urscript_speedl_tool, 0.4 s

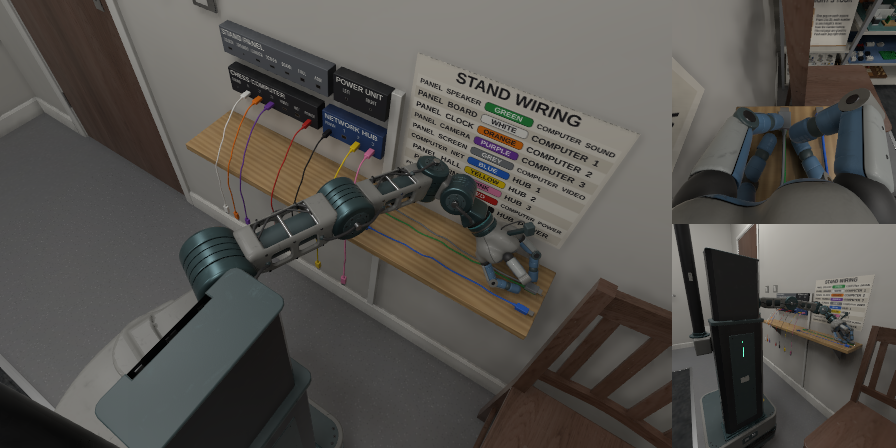R 434 892 519, 65 62 -45, -76 56 -32, 23, tips 0 -14 157, 21 0 125, 0 28 158, -28 0 157. Base. Camera 1693, 0 80 61, 100 0 0

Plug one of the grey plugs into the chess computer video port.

speedl(in_tool([0.000, 0.000, 0.000, 0.00, 0.00, 0.00]), a=5)
rq_move(225)
set_thumb([0.000, 0.000, 0.000])
set_index([0.000, 0.000, 0.000])
set_middle([0.000, -0.017, 0.002])
set_ring([0.015, 0.000, 0.003])
set_base([0.000, 0.000, 0.000])
